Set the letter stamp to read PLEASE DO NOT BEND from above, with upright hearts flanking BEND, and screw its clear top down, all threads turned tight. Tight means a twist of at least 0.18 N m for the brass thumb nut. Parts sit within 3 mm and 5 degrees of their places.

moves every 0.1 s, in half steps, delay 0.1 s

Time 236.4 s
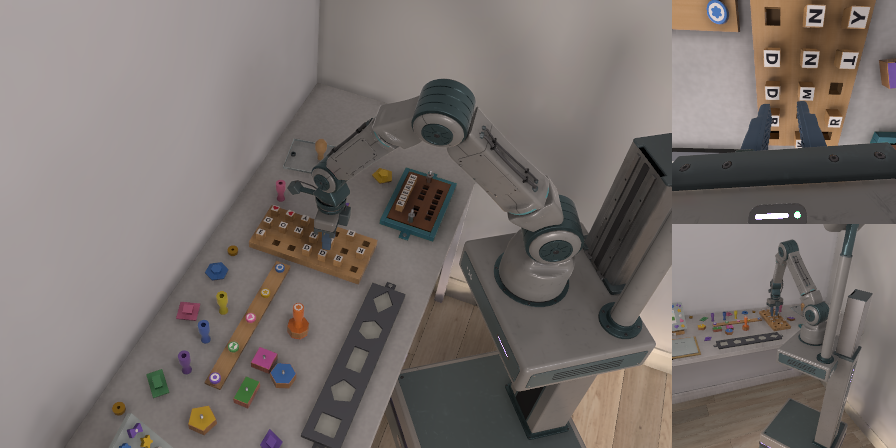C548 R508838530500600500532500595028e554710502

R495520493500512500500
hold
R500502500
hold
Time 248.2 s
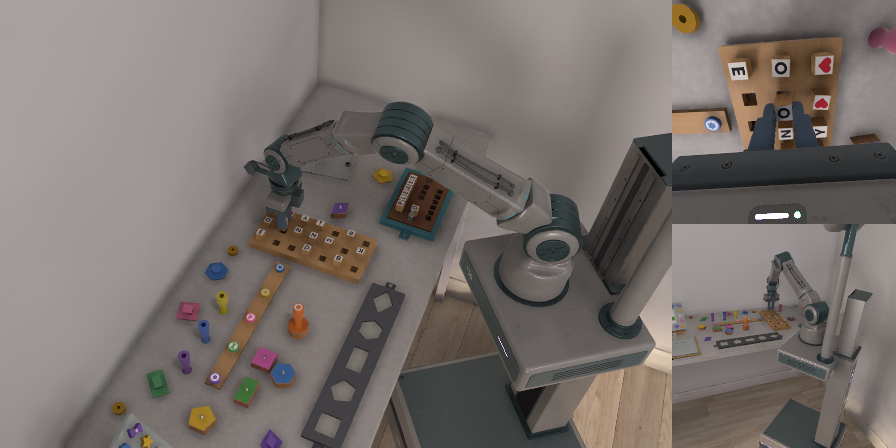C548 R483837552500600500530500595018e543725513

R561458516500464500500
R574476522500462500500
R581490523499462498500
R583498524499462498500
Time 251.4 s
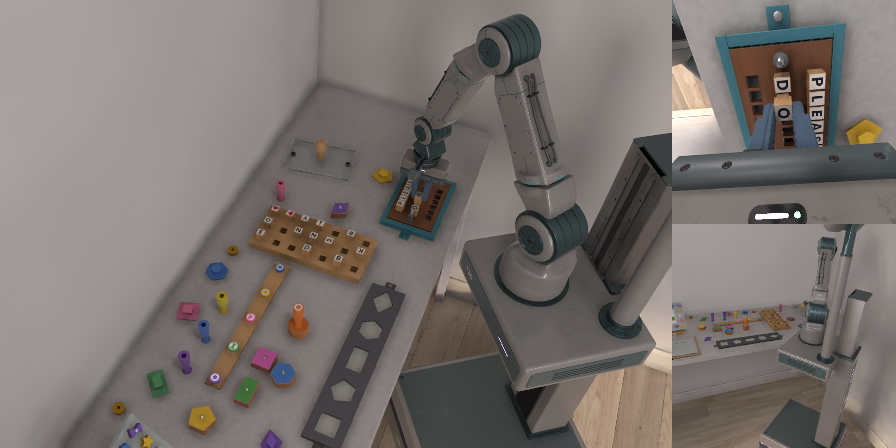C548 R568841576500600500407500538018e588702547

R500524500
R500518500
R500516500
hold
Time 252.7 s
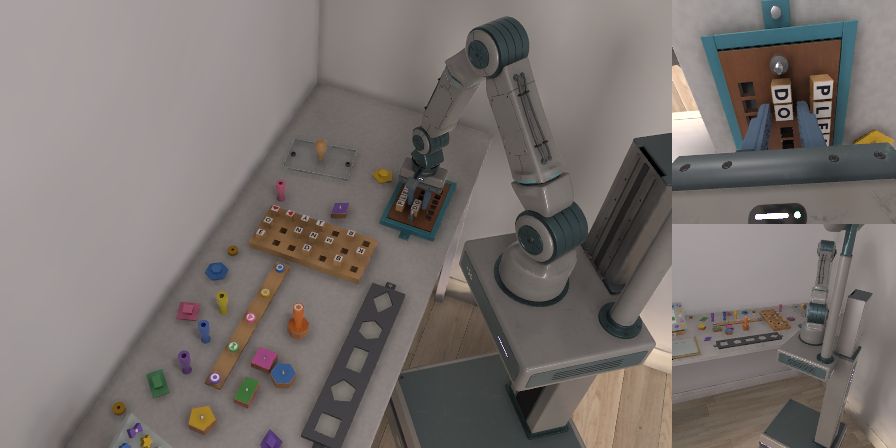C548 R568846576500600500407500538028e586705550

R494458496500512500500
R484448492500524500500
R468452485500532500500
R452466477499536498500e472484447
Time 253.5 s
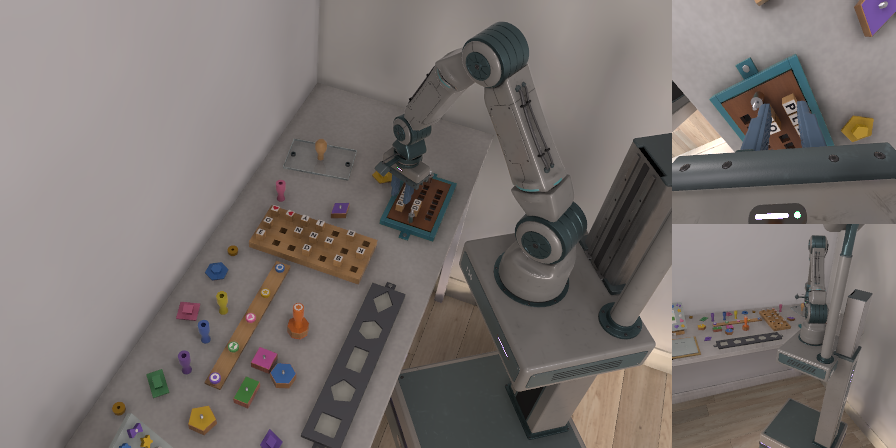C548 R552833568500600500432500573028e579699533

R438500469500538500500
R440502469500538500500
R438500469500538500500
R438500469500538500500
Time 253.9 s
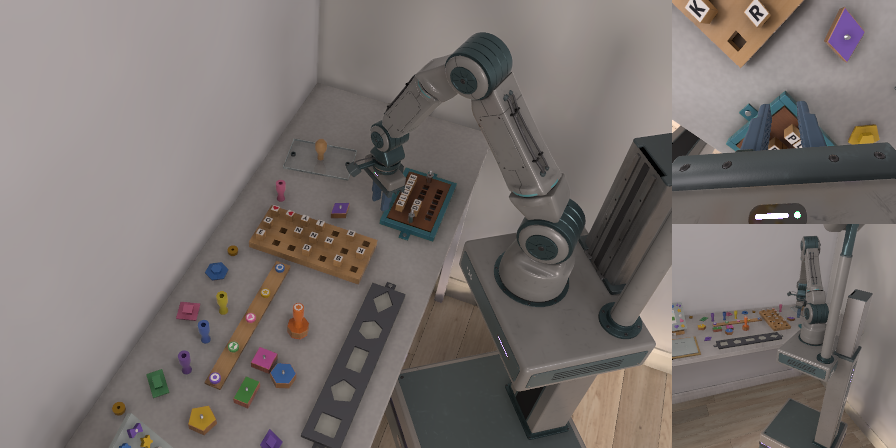C548 R538833562500600500455500589028e571701527

R438500471502538499500
R438500471502536499500
R438500469501538502500
R440500469501538502500
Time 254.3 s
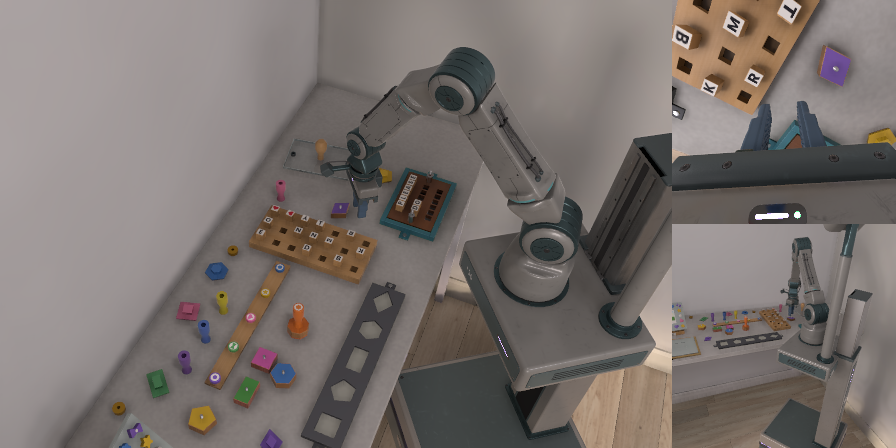C548 R525834555500600500481500598028e563705519

R440500470500538500500
R438500471500538500500
R436502470500538500500
R440506470500538500500
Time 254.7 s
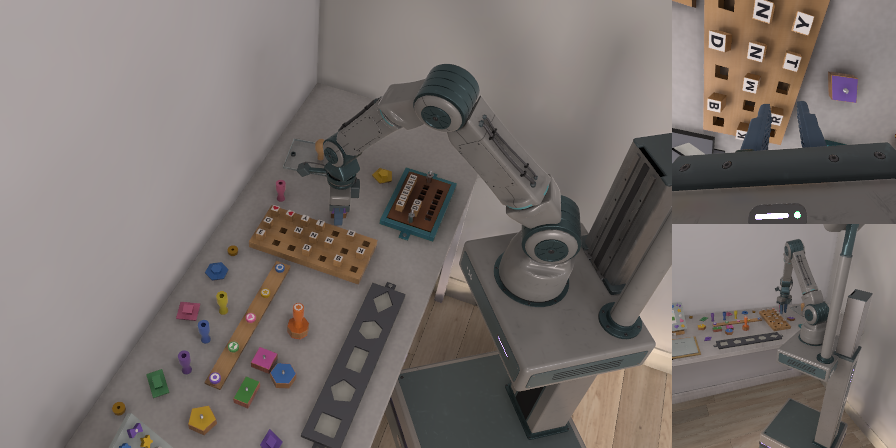C548 R512834549500600500509500600028e556709512

R443516472501536502500e462532466
R449524476501536502500e464536469
R467528483500528500500e471530482
R487526495500518500500e481522495
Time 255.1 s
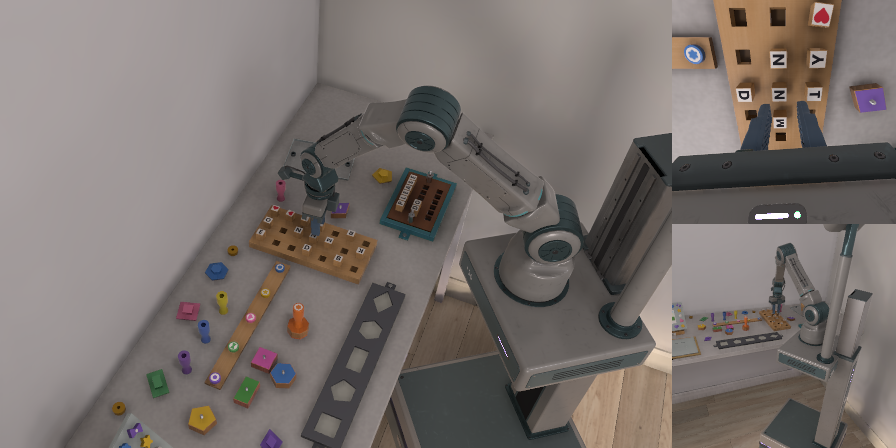C548 R502838544500600500533500594028e549716506

R498514501501508502500e491510499
hold
hold
hold
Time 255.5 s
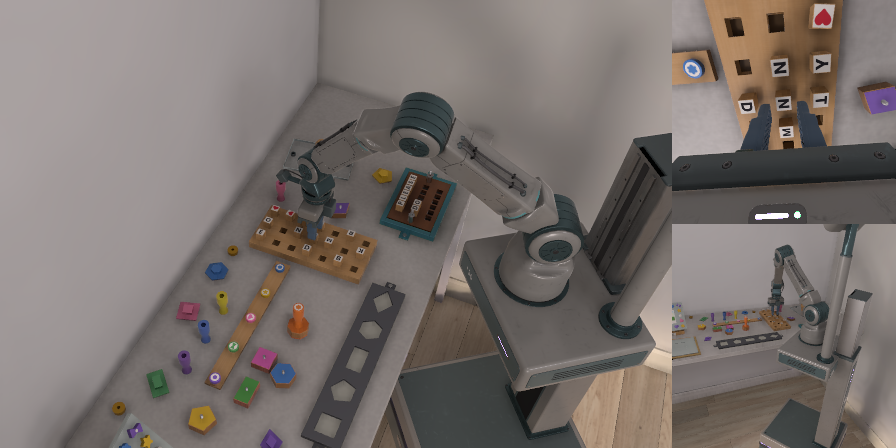C548 R502840544500600501537500593028e548717505

R500512500
R500524500
R500528500
R500524500
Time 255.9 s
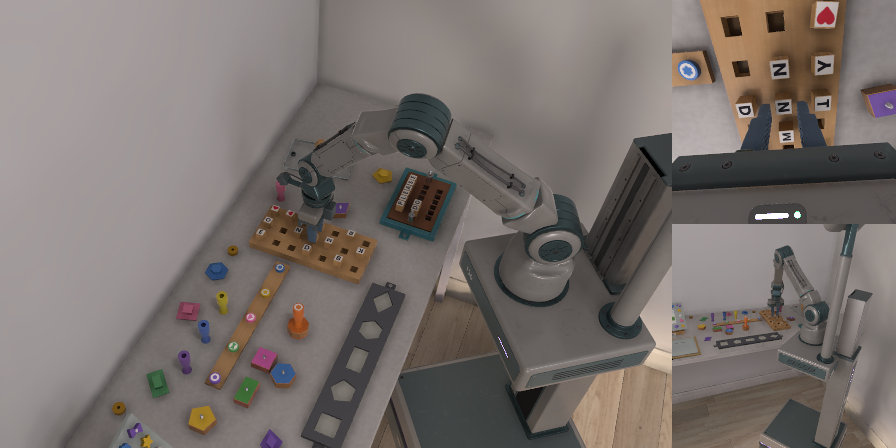C548 R502844544500600501537500593028e546719506

R502514499
hold
hold
hold
R500500500498500501472
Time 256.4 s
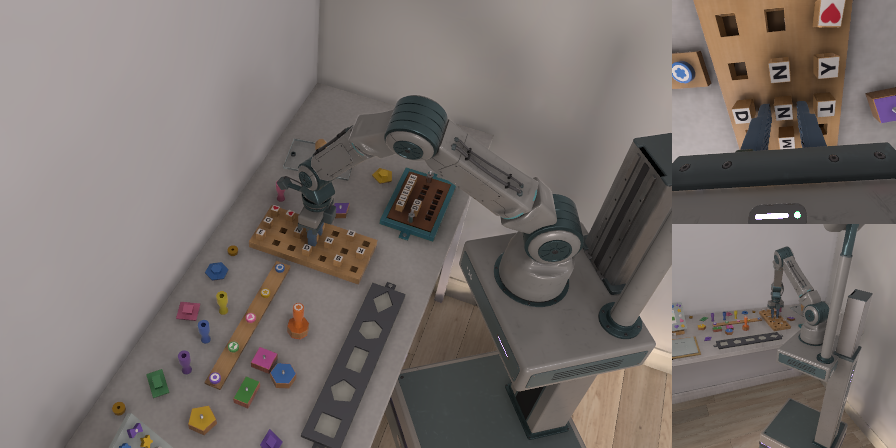C548 R502846544500600501537500593028e545720507

hold
hold
hold
R500494500
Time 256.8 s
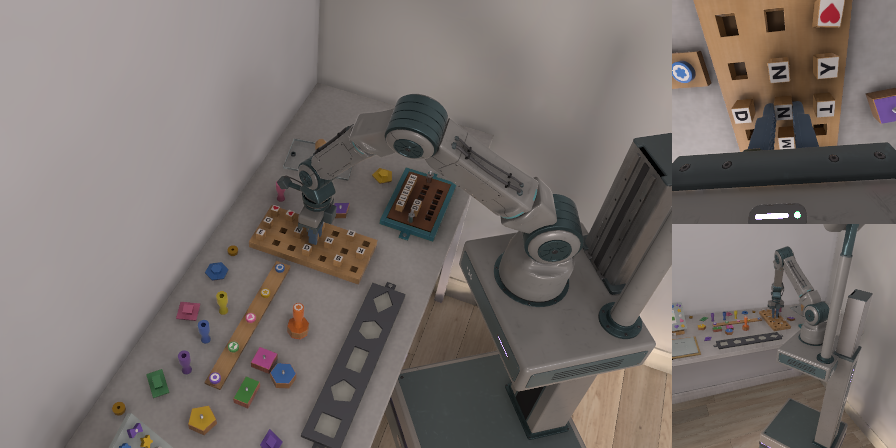C548 R502846544499600500537500593018e546720508

R500482500
R500464500502494499500
R500442500501482497500
R511434506499472498500
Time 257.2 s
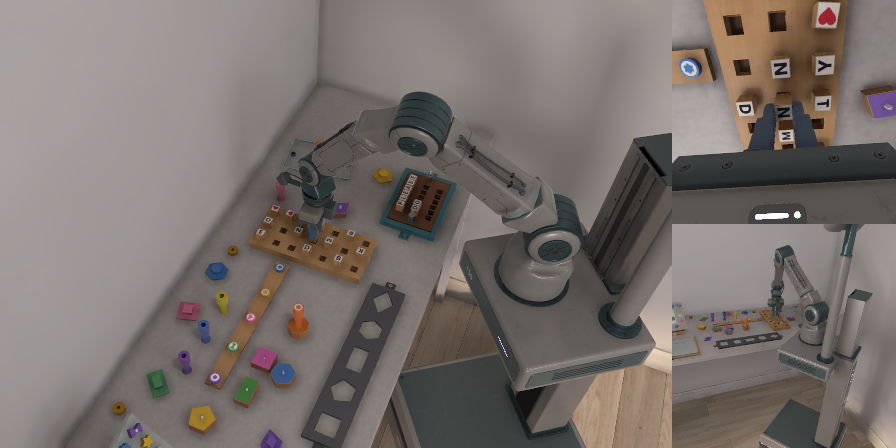C548 R502839544500600500531500595018e549716506

R532442519498466501500
R552462531500464500500
R563480537500462500500
R565492538499462498500
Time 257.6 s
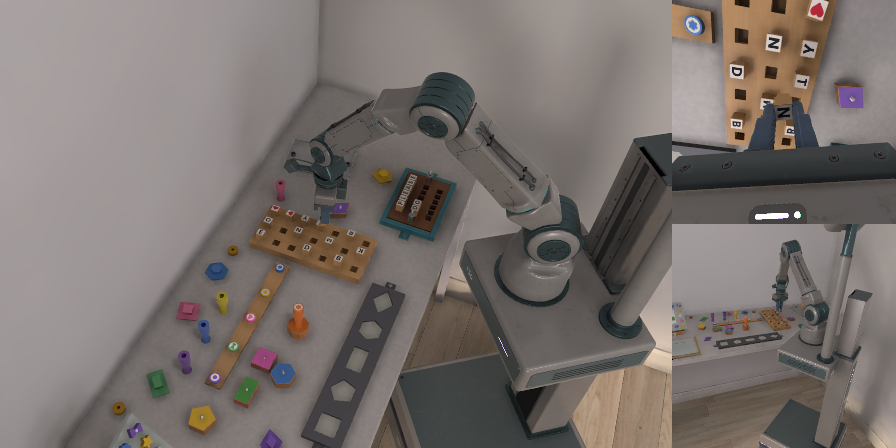C548 R511830549500600500506500600018e558707511

R569498541499462498500
R569500541500462500500
R569500541500462500500
R569500541500462500500
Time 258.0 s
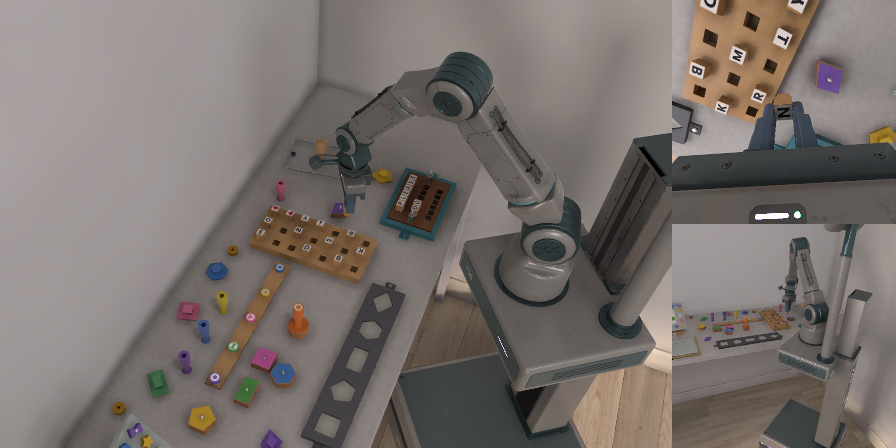C548 R527829559500600500474500597018e566703519

R569500541499462498500
R568500539500462500500
R568500539500462500500
R569500541500462500500e534490531
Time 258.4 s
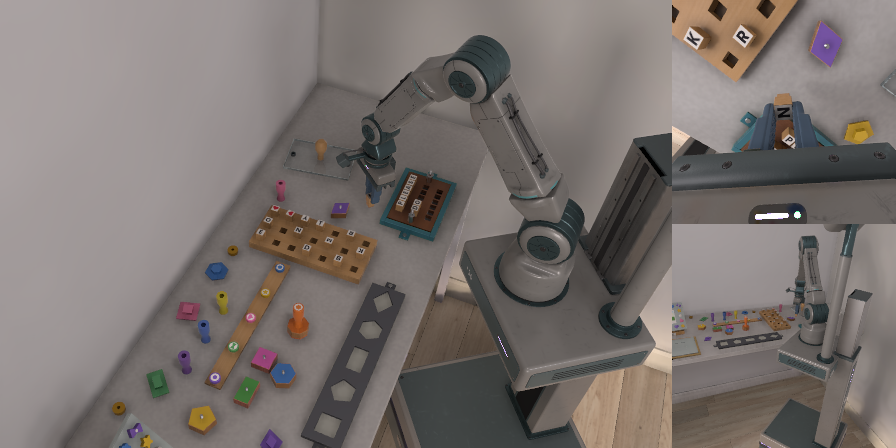C548 R540830567500600500451500587018e574700528

R569500541499462498500
R567500542500462500500
R568500539500462500500
R568500539500460500500
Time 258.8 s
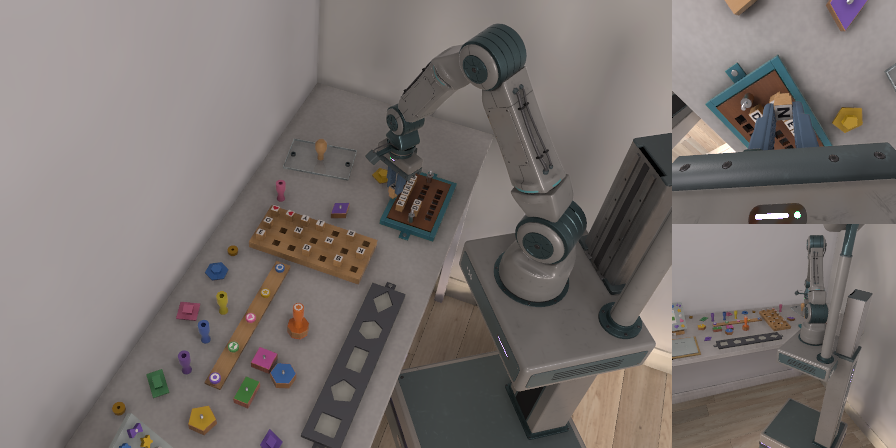C548 R556830576500600500427500568018e582698534

R568502539500460500500
R566510540500462500500
R560522536500464500500
R543528526500470500500
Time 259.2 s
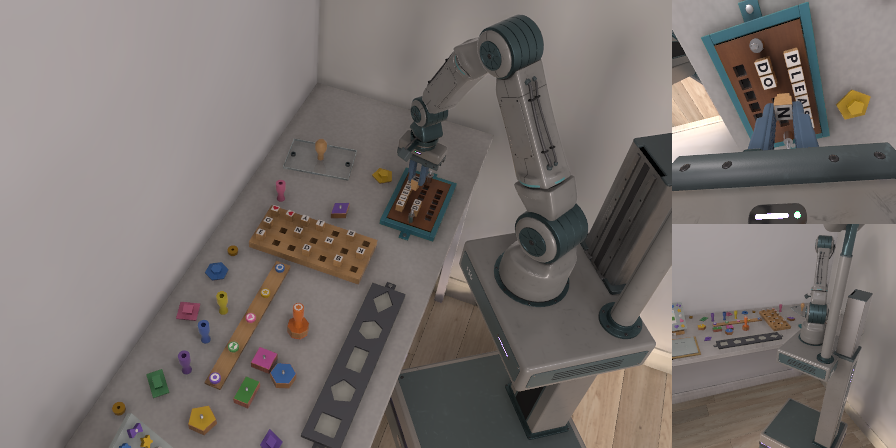C548 R568832583500600500412500548018e590699543

R523528514500478500500
R508522503500486500500
hold
hold
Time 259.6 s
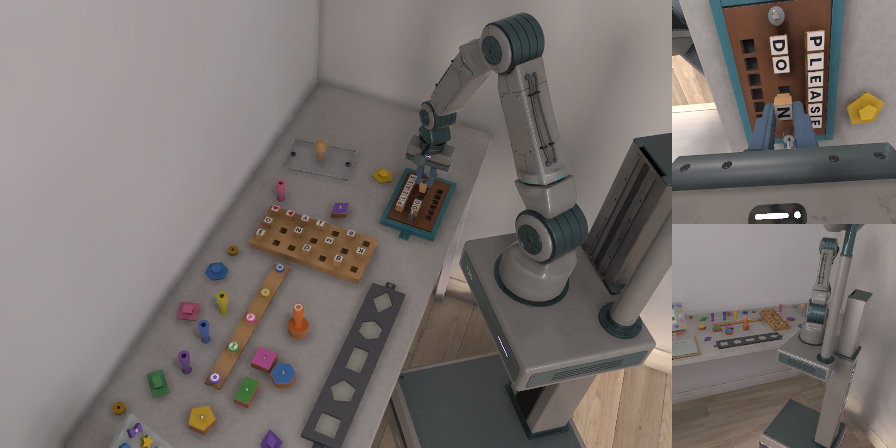C548 R571836585500600500407500538018e591701547

hold
R500510500
R501520502
R501530502
R499532503
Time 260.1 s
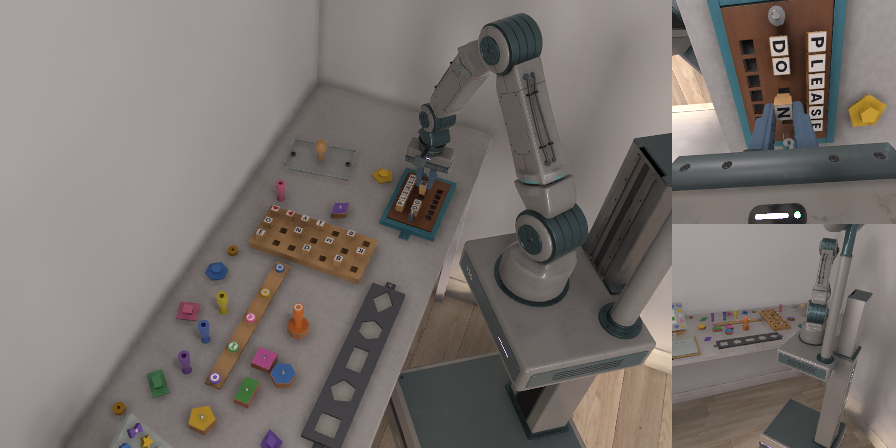C548 R571839585500600500407500538018e590703550

R501530502
R501524502
R500520500
R500516500
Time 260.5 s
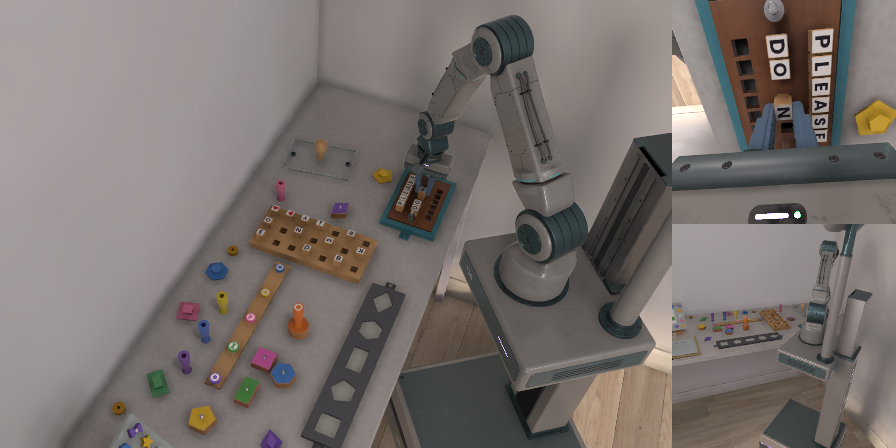C548 R571845585500600500407500538018e588707554

R500510500
hold
hold
R500500500
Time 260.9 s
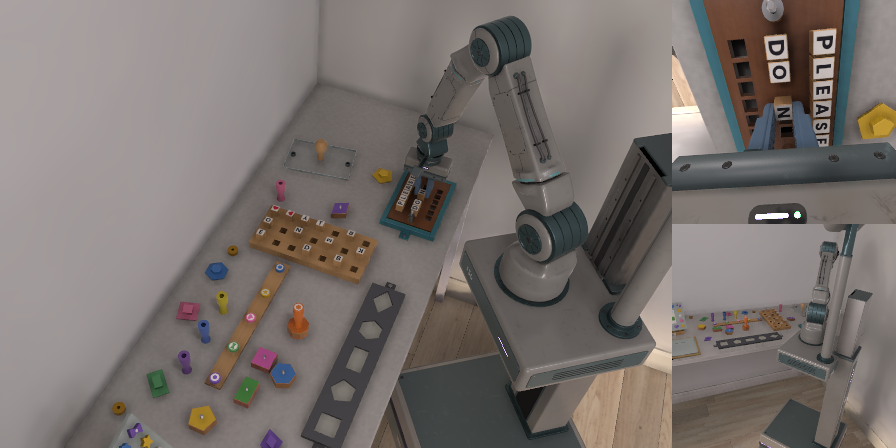C548 R571846586500600500407500538018e588707554

hold
hold
hold
R500500500500500500510
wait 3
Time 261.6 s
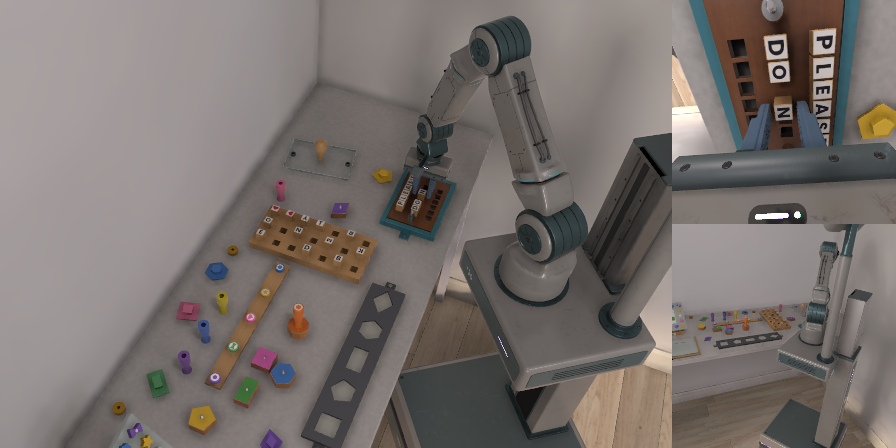C548 R571846586500600500407500538028e588707554

R500496500
R500486500
R497470497500504500500
R482448494500516500500
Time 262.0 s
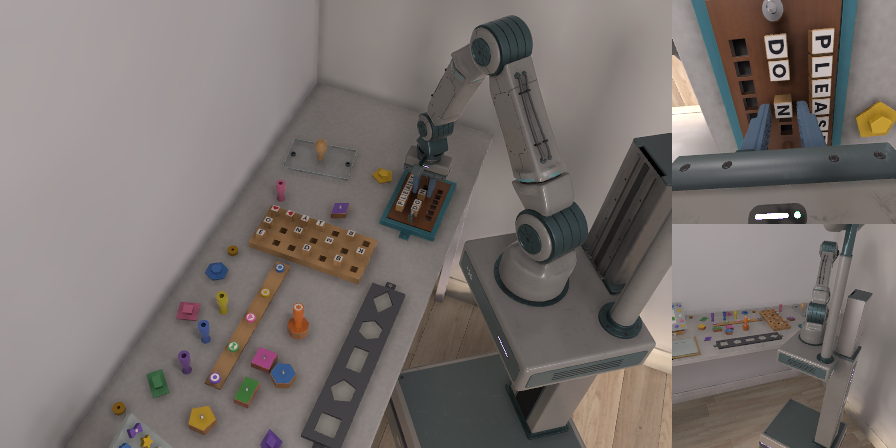C548 R571843585500600500408500539028e589705552

R462440487500528500500
R438454480500536500500
R420476474499540498500
R411492472499540498500
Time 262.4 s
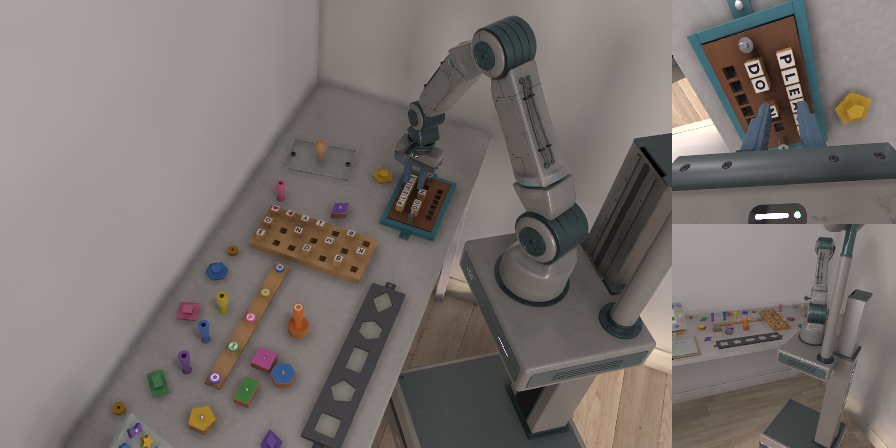C548 R559834582500600500420500560028e584701542

R409498473502540499500
R409500473502540499500
R409500473500540500500
R409502473500540500500
